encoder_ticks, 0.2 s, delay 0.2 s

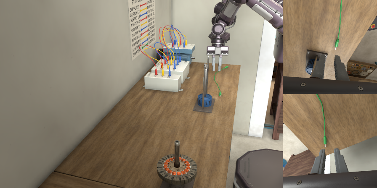R joints 130 34 -135 111 -78 23 -94, 429 -258 138, -11 -26 -96, 92 -38 0, 19. L joints 128 5 -126 106 -72 33 -82, 414 96 135, -6 34 -94, -98 -17 0, 19. Torso joints 692. Base. Camera 271 1537 667, 34 -84 -43, -93 -36 -5
3531,2430,513,3313,1162,2313,980,19,3504,2100,611,3250,1233,2421,1111,19,692,0,0,2048

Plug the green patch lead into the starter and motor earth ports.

3450,2289,423,3345,1189,2230,1021,19,3447,1970,548,3282,1239,2359,1127,19,692,0,0,2048
